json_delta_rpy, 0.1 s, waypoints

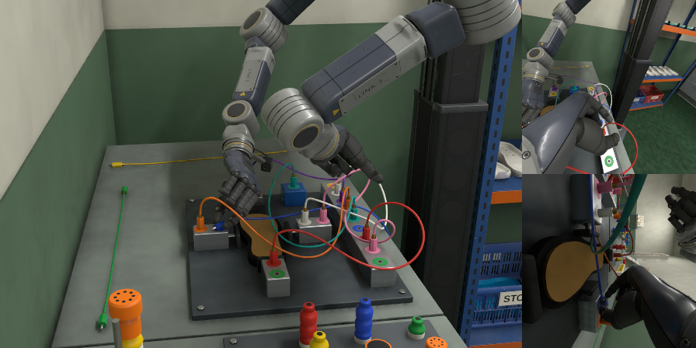R 433 260 65, 60 43 -68, -51 86 10, 8, tips 15 30 124, 15 62 125, 6 44 74, -9 40 66, -21 39 59. L 194 408 211, -72 -2 -70, 0 100 -2, 11, tips 15 -28 124, 15 -65 126, 6 -44 74, -10 -40 66, -21 -39 59. Base. Camera 505 1318 593, -13 -92 -38, -99 14 0

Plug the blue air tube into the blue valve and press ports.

{"right": {"position": {"x": -0.4, "y": 0.0, "z": -4.6}, "grip": 0.07, "thumb": {"thumb_x": -0.1, "thumb_y": 0.2, "thumb_z": -0.2}, "index": {"index_x": -0.1, "index_y": -0.5, "index_z": -0.2}, "middle": {"middle_x": 0.3, "middle_y": 0.2, "middle_z": 0.6}, "ring": {"ring_x": -0.1, "ring_y": 0.0, "ring_z": 0.0}, "little": {"little_x": 0.1, "little_y": 0.0, "little_z": -0.3}}, "left": {"position": {"x": 1.1, "y": -0.6, "z": -0.2}, "rotation": {"roll": 0.0, "pitch": -0.2, "yaw": 0.0}, "grip": 0.10, "index": {"index_x": -0.1, "index_y": 0.1, "index_z": 0.0}, "middle": {"middle_x": -0.1, "middle_y": 0.4, "middle_z": -0.3}, "ring": {"ring_x": -0.1, "ring_y": 0.0, "ring_z": -0.1}, "little": {"little_x": -0.4, "little_y": -0.1, "little_z": -1.2}}, "base": {"forward": 0.5, "left": -0.3, "turn_left": 0.0}}
